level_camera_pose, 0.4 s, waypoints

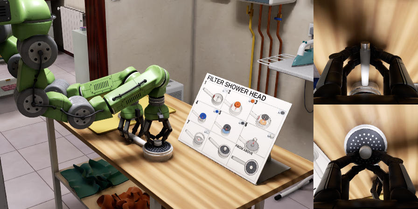R -3 747 1477, 0 100 0, -97 0 -23, 24, tips 18 -20 147, 18 20 147, -18 7 142, -18 -8 143. L -103 789 1585, 0 100 0, 78 0 63, 17, tips 18 15 146, 18 -18 146, -18 -18 146, -18 16 146. Base. Camera 806, 0 38 93, 100 0 0
R499687619500600500403500477024t500500500i500500500m500500500r500500500 L474697646500600500578500563017t500500500i500500500m500500500r500500500 B500500500

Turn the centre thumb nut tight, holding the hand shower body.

R503687618500600500424500565009t500511496i500484495m500499499r500501499 L474697646500600500578500563003t500471482i501540475m501538479r501468484
